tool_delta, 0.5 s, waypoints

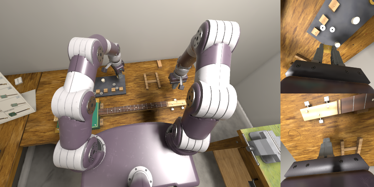R 219 680 420, 0 100 0, -99 0 -14, 0. L -146 678 510, -1 100 0, -59 0 81, 27. Base. Camera 788, 0 88 48, 100 0 0

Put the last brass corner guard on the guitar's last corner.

R499500500500500500500 L499501493500500500473 B500500500
